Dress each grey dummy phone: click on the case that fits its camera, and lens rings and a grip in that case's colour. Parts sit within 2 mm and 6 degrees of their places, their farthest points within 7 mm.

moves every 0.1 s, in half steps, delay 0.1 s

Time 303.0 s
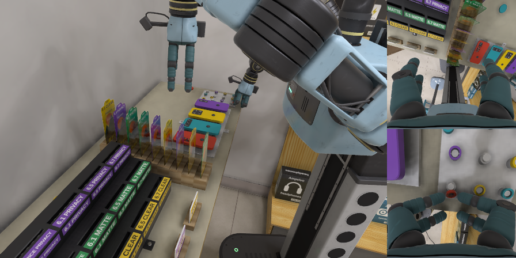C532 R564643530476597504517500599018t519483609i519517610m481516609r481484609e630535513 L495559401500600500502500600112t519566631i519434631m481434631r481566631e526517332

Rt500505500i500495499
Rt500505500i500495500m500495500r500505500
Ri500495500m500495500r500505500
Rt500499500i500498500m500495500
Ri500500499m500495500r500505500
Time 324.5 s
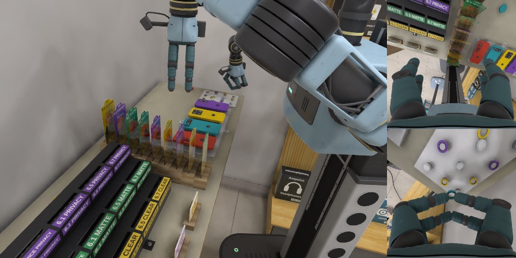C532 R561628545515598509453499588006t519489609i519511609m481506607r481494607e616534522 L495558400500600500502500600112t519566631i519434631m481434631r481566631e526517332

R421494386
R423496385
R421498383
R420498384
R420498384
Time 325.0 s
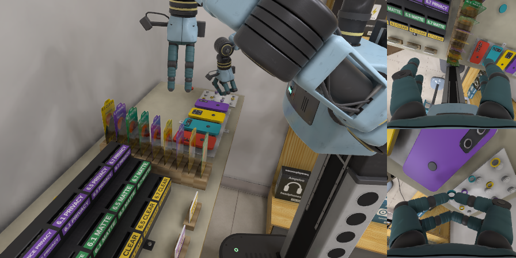C532 R545626522515598509453499588006t519489609i519511609m481506607r481494607e605540527 L495558401500600500502500600112t519566631i519434631m481434631r481566631e526517332

R420498384
R420498384
R420498384
R418498383
R420498384
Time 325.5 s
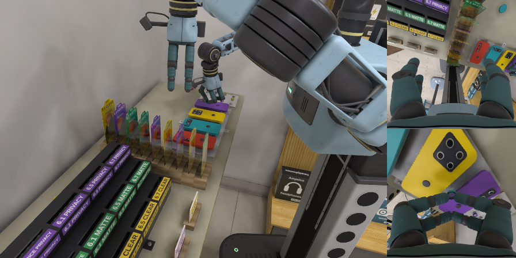C532 R528626500516598508453500588006t519489609i519511609m481506607r481494607e584552531 L495558401500600500502500600112t519566631i519434631m481434631r481566631e526517332

R422500387e375558467
R428502394e384550460
R440508412
R457514431
R475512458
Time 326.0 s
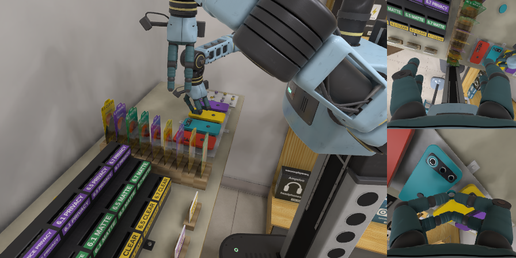C532 R513627479516598508454500589006t519489609i519511609m481506607r481494607e560564525 L495559400500600500502500600112t519566631i519434631m481434631r481566631e526517332

hold
hold
hold
Rt500505497i500491493
hold
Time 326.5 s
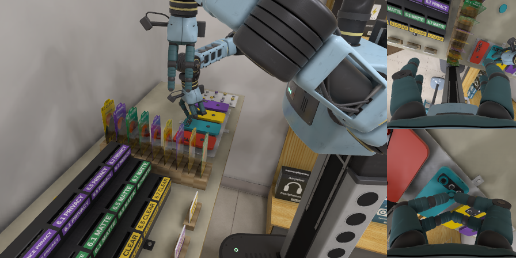C532 R509629474515599508453500588006t519489609i519511609m481506607r481494607e555567523 L495558401500600500502500600112t519566631i519434631m481434631r481566631e526517332

R502500499t500506496i500490492m500493495r500507495
R502510499t500508495i500488490m500491493r500509493
R500522497i500487490
R500526497m500491493r500510493
R500524497
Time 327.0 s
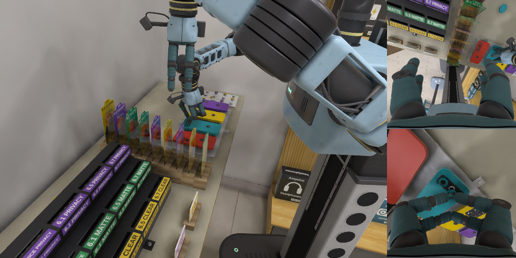C532 R509631474515598508453500589006t519489609i519511609m481505607r481495607e555567522 L495559401500600500502500600112t519566631i519434631m481434631r481566631e526517332

R500518497
R502516499
R502520499
R502524499
R502528499
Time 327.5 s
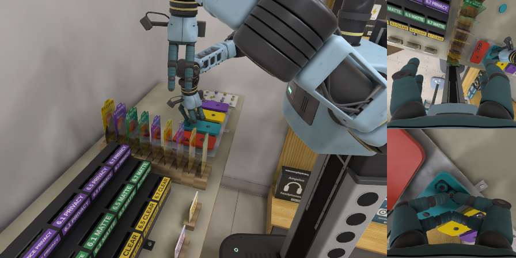C532 R509634474515599508453500589006t519489609i519511608m481505607r481495607e555569522 L495558400500600500502500600112t519566631i519434631m481434631r481566631e526517332

R502532499
hold
R500526500t500508496i500487493
R500508500
R500490500
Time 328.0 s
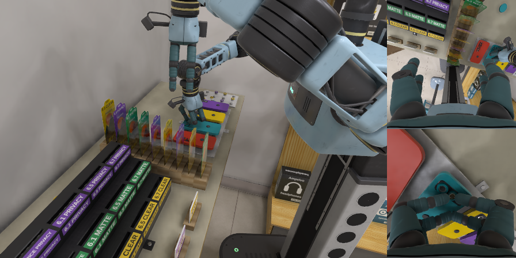C532 R509635473513599507454499589007t519490606i519513606m481505607r481495607e556569522 L496558400500600500502500600112t519566631i519434631m481434631r481566631e526517332

R500488500
hold
R502492499
hold
hold
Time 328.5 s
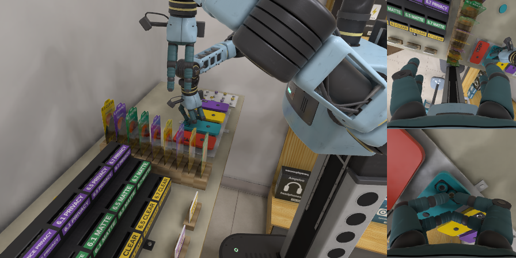C532 R509634474515599508453500588006t519489609i519511609m481505607r481495607e555569522 L495559401500600500502500600112t519566631i519434631m481434631r481566631e526517332

hold
Rt500505496i500493495m500495496r500505496
Rt500500499i500500499m500500499r500500499
R504480502500504500500t500498500i500502500m500502500r500498500
R509464511502512499500t500495500i500505500m500504500r500496500
R528460539503536495500i500504500m500507500r500492500
R547466568502560490500t500497500m500507501r500492501
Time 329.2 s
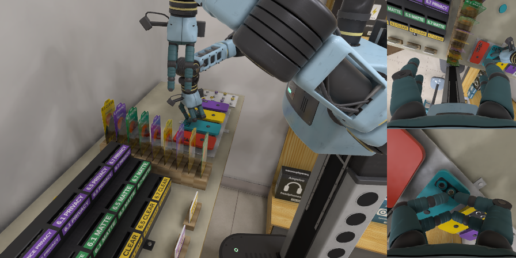C532 R509632474515598508455500589009t519487609i519513609m481508608r481493608e556568523 L495558400500600500502500600112t519566631i519434631m481434631r481566631e526517332

R561478593501580486500i500501500m500506501
R567486606501590483500
R569492612500596482500
R568494613500596482500
R566494614497598481500
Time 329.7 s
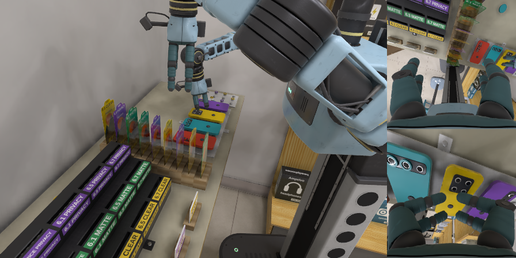C532 R520627491526597498505501600015t519484609i519515609m481515609r481485609e572560530 L495558401500600500502500600112t519566631i519434631m481434631r481566631e526517332

R562496616494598484500
R560496617493598485500
R559502618491596487500
R555518614490594488500
R549536603488588489500
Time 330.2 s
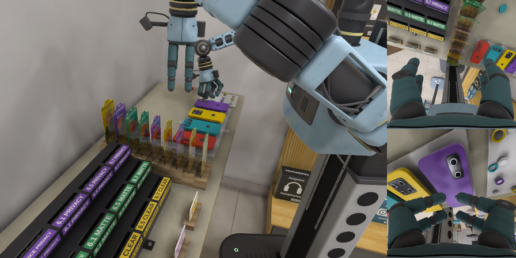C532 R533627514528593474566501575015t519484609i519515609m481515609r481485609e589549531 L495558401500600500502500600112t519566631i519434631m481434631r481566631e526517332

R534550574491572492500
R519554544495554494500
R510540521499532498500
R504524507500516500500
hold
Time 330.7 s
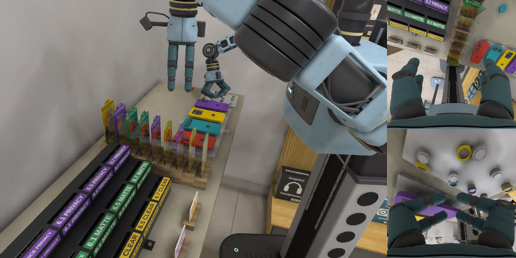C532 R538635528517589458592500538015t519484609i519515609m481515609r481485609e592547531 L495558401500600500502500600112t519566631i519434631m481434631r481566631e526517331

R502502499
hold
hold
R503502497
R502508496
R502512496
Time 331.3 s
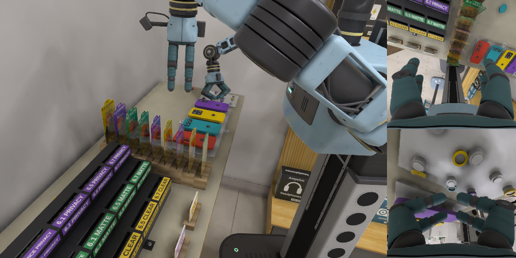C532 R539637528515589457594501534015t519484609i519515609m481515609r481485609e592547531 L495558401500600500502500600112t519566631i519434631m481434631r481566631e526517332

R503514497502500499500
R503512497
R502510499
hold
hold
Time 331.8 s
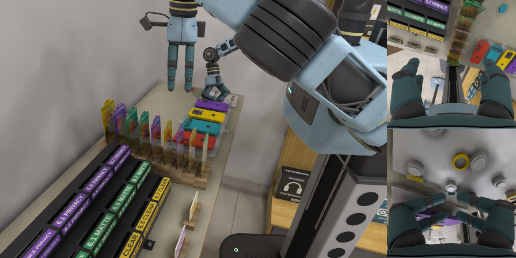C532 R539639528516589457594500534015t519484609i519515609m481515609r481485609e591548531 L495559401500600500502500600112t519566631i519434631m481434631r481566631e526517332

hold
hold
Rt500505500i500495500m500496500r500505500
hold
Rt500505500i500495500m500496500
Rt500501500i500499500m500495500r500505500
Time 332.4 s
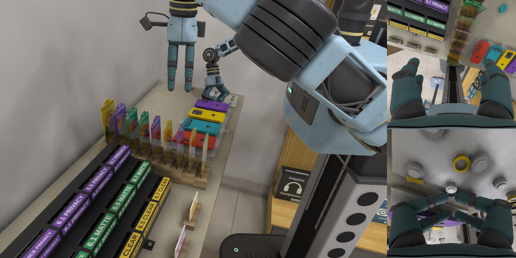C532 R539640528516589458594500534009t519488609i519513609m481513609r481488609e591549531 L495559401500600500502500600112t519566631i519434631m481434631r481566631e526517332

R503500497t500499500i500501500r500505500
Rm500496500
Rm500495500r500504500
Ri500499500m500499500r500499500
Rt500503499i500496498m500497498r500503498
Rt500504498i500494496m500496496r500505496
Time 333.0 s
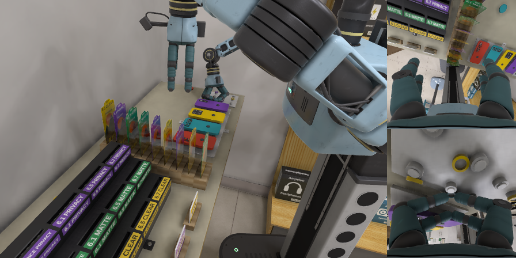C532 R539640528516589458594500534008t519488608i519512609m481507609r481493609e591548531 L495559401500600500502500600112t519566631i519434631m481434631r481566631e526517332

Rt500503499i500496498m500498497r500504497
Ri500495498m500497498
Rt500503498i500495497m500497498r500504497
Rt500504498i500494496m500496497
Ri500493496m500495497r500505497
Rt500505497i500493495r500505496
Ri500492495m500494496r500506496
R502496499t500506496i500491494r500507495
R502480499m500493495
R500458494501500502500m500494496r500506496e517492499
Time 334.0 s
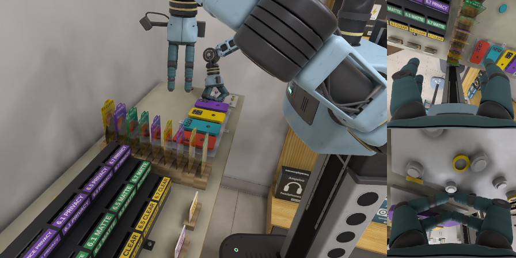C532 R539640528516589458594500534006t519489609i519511609m481506608r481495608e591548531 L495559401500600500502500600112t519566631i519434631m481434631r481566631e526517332

R492434478505498503500t500503498i500495497m500497498r500503498e530484495
R482420457510496505500m500498499r500502499
R466428426512492505500
R454448403514492504500i500494496m500497497r500504497
R444470385515492505500t500504498m500496497
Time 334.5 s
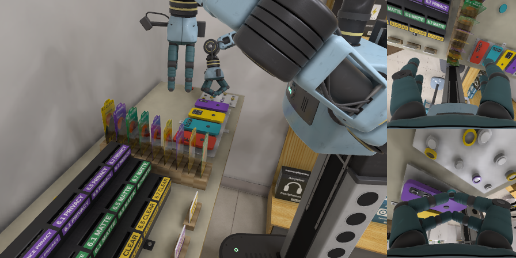C532 R536629523514591462593500536006t519489609i519511609m481507608r481495608e596545530 L495558401500600500502500600112t519566631i519434631m481434631r481566631e526517332

R440486378514492507500i500493495m500495496r500505496
R439496373514492507500t500505497i500492495m500494496r500506496
R438500372514492507500i500493496m500495497r500505497
R438500372515492508500t500504498i500494496m500496498r500504498
R438502372515492508500t500502499i500496497m500498499r500502499
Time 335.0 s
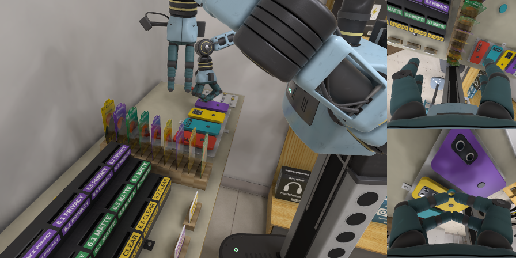C532 R524626500513595473591499541006t519489609i519511609m481506608r481495608e588550531 L495559401500600500502500600112t519566631i519434631m481434631r481566631e526517332

R439502376513492510500
R444506382513494510500t500502498i500495496m500497498r500503498
R454510403511496509500i500496497m500498498r500502498e413546475
R466516426508496506500
R479512454i500495497m500497498r500503497
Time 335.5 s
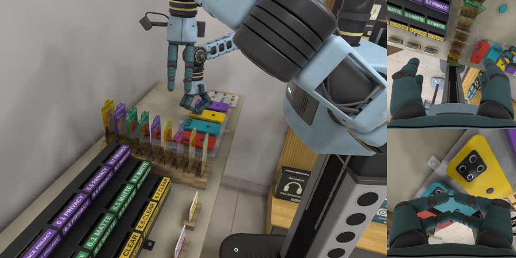C532 R512627476509598483589499546006t519489609i519511609m481507608r481495608e569562529 L495559401500600500502500600112t519566631i519434631m481434631r481566631e526517332

Rt500502499i500496498m500498499r500502499
R498502491
Rr500502499
Ri500496497
hold
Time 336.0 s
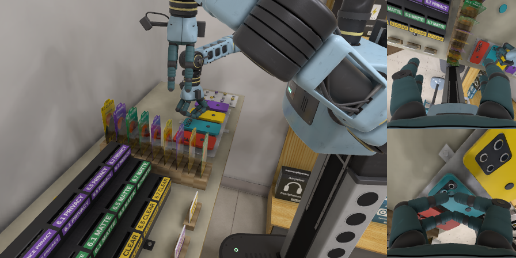C532 R509629471508598485588500547006t519489609i519511609m481507608r481494609e564564527 L495558401500600500502500600112t519566631i519434631m481434631r481566631e526517332

hold
hold
hold
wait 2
R502510499t500504498i500495496m500496497r500504497
R502520499i500494496
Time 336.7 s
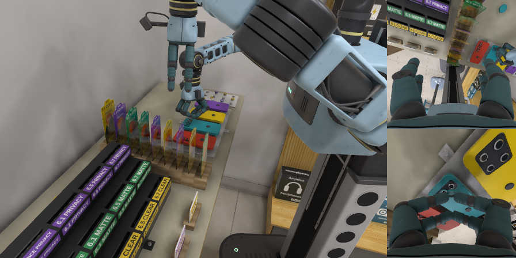C532 R509629471508598485588500547006t519489609i519511609m481507608r481494609e564564527 L495559401500600500502500600112t519566631i519434631m481434631r481566631e526517332

R502526499t500504497m500495497r500505497
R502524499
R502520499
R502516499
R502518499
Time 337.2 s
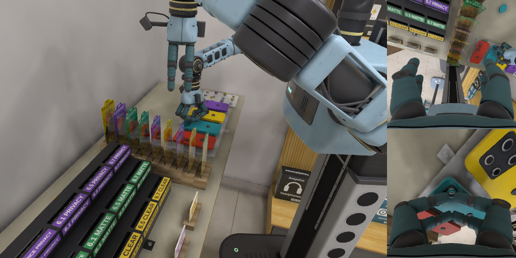C532 R509633471508598485588500547006t519489609i519511609m481507608r481495608e563565526 L495559401500600500502500600112t519566631i519434631m481434631r481566631e526517332

R502524499r500505496
R502530499t500505497i500492495m500494495r500506495
R502532499t500506497i500491495m500493494r500507494
Ri500489495m500492494r500508494
R501526502t500507498i500488495m500491493r500509493
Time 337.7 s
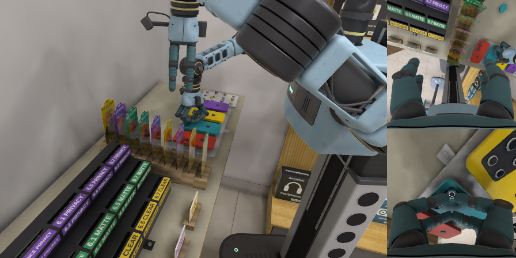C532 R509635471507599486588501547006t519490606i519512606m481506608r481495608e563566526 L496558400500600500502500600112t519566631i519434631m481434631r481566631e526517332

R503508500t500507498i500487494m500490492r500510492
R503492500
R503488500
Ri500486493
R503492500
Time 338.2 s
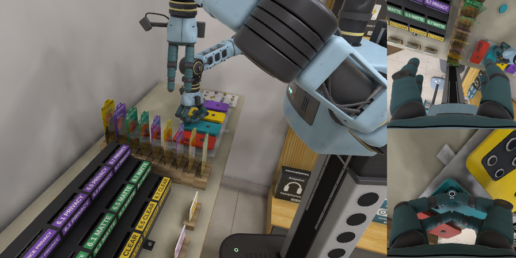C532 R509635471508599486588500547006t519490607i519512607m481506607r481496608e563566526 L495559400500600500502500600112t519566631i519434631m481434631r481566631e526517332

Rt500508494i500487490
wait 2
R502498499t500507495i500490492m500492494r500508494
R502496499t500502498i500496497m500497498r500503498
R505480503501498502500t500499500i500501500m500501500r500499500
R513464512501492502500t500496500i500504500m500503500r500497500
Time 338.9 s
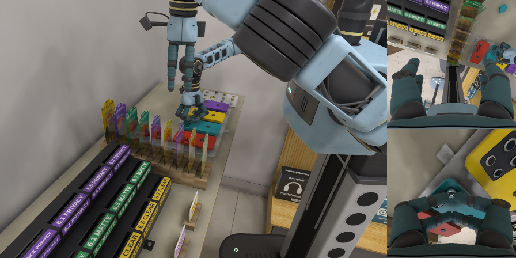C532 R509634471508598484588500547006t519489609i519511609m481506607r481495608e564566526 L495558401500600500502500600112t519566631i519434631m481434631r481566631e526517332

R537458540501480502500t500495500i500506500m500505500r500495500
R561468566500466500500t500495500m500508500r500490500
R579480590500456500500
R589490601499450498500m500506501r500493501
R591494604500448497500
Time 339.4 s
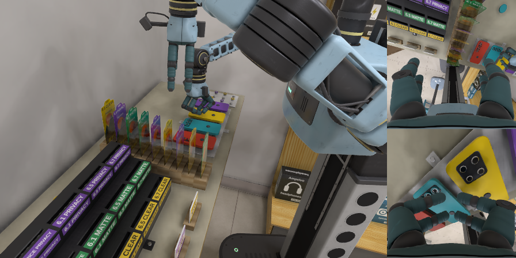C532 R516628480509599486580501560016t519484609i519516609m481513608r481487608e574559530 L495558401500600500502500600112t519566631i519434631m481434631r481566631e526517332

R592498605502448499500
R592498605502448499500e601438495
R592498608502448499500
R591498606500448500500
R591498606500448500500
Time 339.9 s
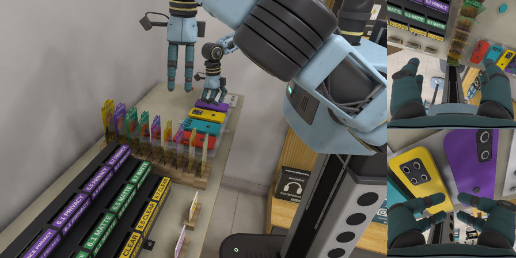C532 R534628502514599491554500584017t519483609i519517609m481517609r481484609e594546531 L495558400500600500502500600112t519566631i519434631m481434631r481566631e526517332

R591498606502448499500
R589498608502448499500
R588500609502448499500
R588506609502448499500e549472471
R583524603502448499500
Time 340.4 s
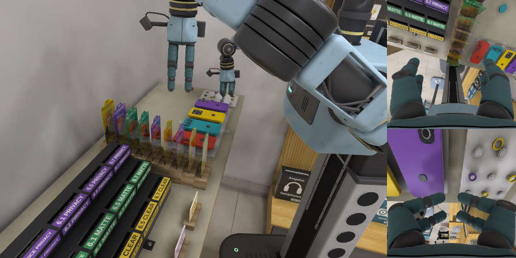C532 R552628524516599496522500598017t519483609i519517609m481517609r481484609e609535525 L495558401500600500502500600112t519566631i519434631m481434631r481566631e526517332

R574542592502450499500
R554556567502458499500
R534560542502468499500
R517544520502480499500
R508524506
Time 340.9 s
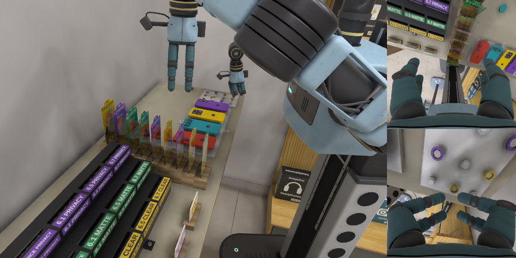C532 R565636541517598501491500600017t519483609i519517609m481517609r481484609e613534523 L495558401500600500502500600112t519566631i519434631m481434631r481566631e526517332

hold
R503502497501498502500
hold
hold
hold
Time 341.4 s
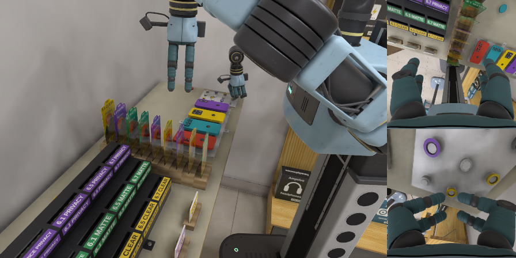C532 R565639542517598502486500599017t519483609i519517609m481517609r481484609e611534524 L495558400500600500502500600112t519566631i519434631m481434631r481566631e526517332

R500502497t500505500i500495500m500495500r500505500
R499504498
Rt500505500i500495500r500505500
Rt500505500i500495500m500495500r500505500
R502500499t500499500i500499500m500495500r500505500
Rt500499500i500500499m500495500r500505500
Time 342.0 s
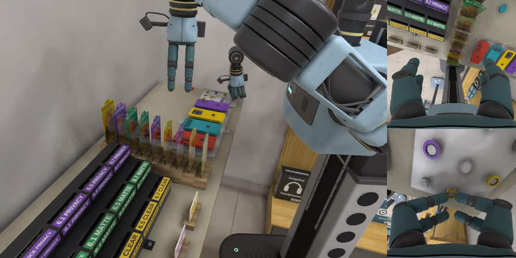C532 R565640542517599503486500599008t519488609i519513610m481512609r481489609e611535524 L495558400500600500502500600112t519566631i519434631m481434631r481566631e526517332

Ri500501500m500495500r500505500
Rt500500501i500499500m500499500r500501500
Rt500503499i500496498m500497497r500503497
Rm500498497
Ri500495498m500497498r500503497
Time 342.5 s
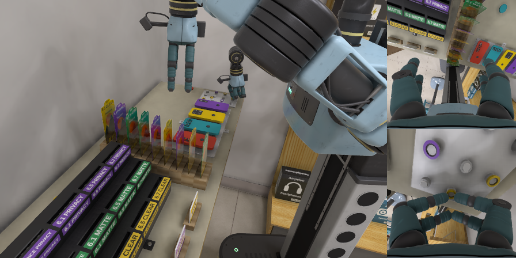C532 R565640542517599503486500599006t519489608i519511608m481507608r481493609e611535524 L495559400500600500502500600112t519566631i519434631m481434631r481566631e526517332

Rt500503499i500495498m500497498r500503498
R502498499t500503498i500494497r500504497
R503482497t500504498m500496497
R499460496500498500500i500493496m500495497r500505497
R485436479500494500500t500505497i500492495m500495496r500505496e522486486
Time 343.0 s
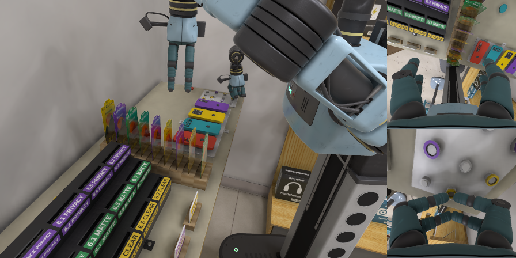C532 R565639542517599503486500599006t519489609i519511609m481506608r481494608e611535524 L495559401500600500502500600112t519566631i519434631m481434631r481566631e526517332

R466426458500488500500t500503498i500495497m500497498r500503498
R443438433500484500500t500504498i500494496r500504498
R426456413500482500500m500496497r500504497
R414476402499480498500t500505497i500493495m500495497r500505496
R409488396499480498500i500492494m500494496
